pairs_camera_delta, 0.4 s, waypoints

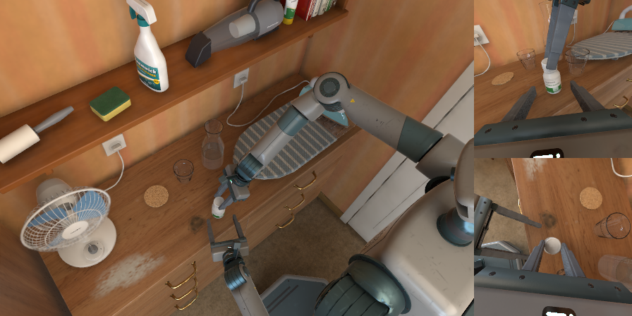R -64 164 1292, -43 55 72, -33 -84 44, 42. L -58 242 1304, -23 -57 79, 97 -14 19, 90. Camera 2121, 8 -55 -83

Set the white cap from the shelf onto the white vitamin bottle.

R: position x=+0 y=+5 z=+6 rotation rx=-2.9 ry=+1.6 rz=-1.4 grip=-10 | L: position x=-16 y=-42 z=+47 rotation rx=+0.2 ry=+0.2 rz=-0.1
